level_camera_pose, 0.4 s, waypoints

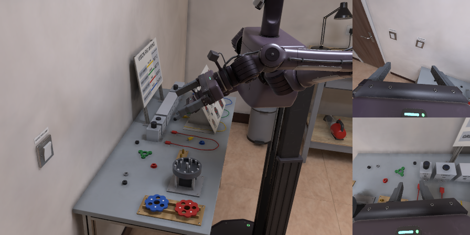R 39 877 1674, -72 69 -3, 2 7 100, 43. L 30 466 980, -87 50 -3, -7 -5 100, 110. Base. Camera 1069, 1 47 88, 100 -3 0
R510719668428569497502507600043 L507617495413550497493495600110 B500500500

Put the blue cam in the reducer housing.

R538746678442578525540500592043 L507616495413550497494495600110
